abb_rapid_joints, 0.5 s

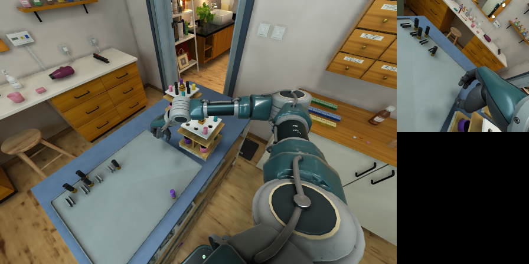R joints 68 65 -81 111 57 -48 31, 577 -202 189, 1 -1 -100, 92 39 1, 30, tips 15 24 124, 24 69 125, 6 70 125, -10 40 66, -21 39 60. Torso joints 854. Base. Head -39 48. Camera 158 -55 713, 50 -42 -76, -63 -78 2
MoveAbsJ [68.4,65.1,-81.3,110.7,57.1,-48.4,31.3], vmax, fine, tool0;
g_MoveTo 30.5;
Set_thumb [14.7,24.1,124.1];
Set_index [24.1,69.5,125.2];
Set_middle [6.3,69.7,125.4];
Set_ring [-10.0,39.9,65.8];
Set_little [-21.0,38.8,59.6];
Set_torso [853.7];
Set_base [0.0,0.0,0.0];
Set_head [-39.1,47.9];

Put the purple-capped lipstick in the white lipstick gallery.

MoveAbsJ [64.8,68.9,-84.2,119.7,69.2,-41.4,4.7], vmax, fine, tool0;
g_MoveTo 30.7;
Set_thumb [14.8,23.9,124.1];
Set_middle [6.3,70.2,125.5];
Set_ring [-10.0,39.7,65.8];
Set_little [-20.7,38.9,59.7];
Set_base [0.0,-0.1,0.0];
